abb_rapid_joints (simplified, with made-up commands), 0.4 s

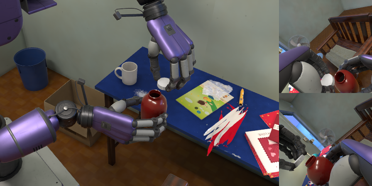R joints 46 -8 -83 83 -31 -39 155, 617 494 185, 7 98 -18, 100 -7 0, 96, tips 26 22 217, 36 144 219, 6 145 219, -22 142 213, -47 152 192. L joints 94 90 -84 130 69 -66 46, 618 546 306, 0 -2 -100, -100 0 0, 47, tips 27 -46 217, 37 -118 219, 7 -119 219, -22 -113 213, -48 -116 191. Torso joints 410. Camera 1274 -189 1132, -54 50 -67, 66 75 3
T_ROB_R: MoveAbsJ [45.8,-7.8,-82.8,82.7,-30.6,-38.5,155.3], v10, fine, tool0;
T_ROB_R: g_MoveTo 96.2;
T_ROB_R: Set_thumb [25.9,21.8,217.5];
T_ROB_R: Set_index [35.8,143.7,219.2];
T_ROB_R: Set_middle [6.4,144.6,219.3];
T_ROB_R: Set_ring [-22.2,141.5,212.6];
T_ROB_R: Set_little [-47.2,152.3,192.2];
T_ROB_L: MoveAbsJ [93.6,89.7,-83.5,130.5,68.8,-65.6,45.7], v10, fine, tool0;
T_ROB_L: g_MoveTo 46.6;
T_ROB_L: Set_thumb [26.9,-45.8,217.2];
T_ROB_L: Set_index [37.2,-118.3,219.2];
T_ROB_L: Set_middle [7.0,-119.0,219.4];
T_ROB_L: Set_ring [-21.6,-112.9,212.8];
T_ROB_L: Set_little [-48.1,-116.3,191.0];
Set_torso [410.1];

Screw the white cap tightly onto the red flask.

T_ROB_R: MoveAbsJ [45.8,-7.7,-82.8,82.9,-30.6,-38.6,155.3], v10, fine, tool0;
T_ROB_R: g_MoveTo 81.7;
T_ROB_R: Set_thumb [28.3,59.9,211.5];
T_ROB_R: Set_index [35.7,123.2,217.2];
T_ROB_R: Set_middle [7.1,132.1,217.3];
T_ROB_R: Set_ring [-21.5,135.6,211.9];
T_ROB_R: Set_little [-47.9,155.2,191.2];
T_ROB_L: MoveAbsJ [91.3,92.7,-84.4,129.2,75.5,-54.5,46.0], v80, fine, tool0;
T_ROB_L: g_MoveTo 31.6;
T_ROB_L: Set_thumb [29.4,-79.8,207.5];
T_ROB_L: Set_index [36.0,-97.8,213.4];
T_ROB_L: Set_middle [7.8,-105.3,214.7];
T_ROB_L: Set_little [-48.2,-116.7,190.9];
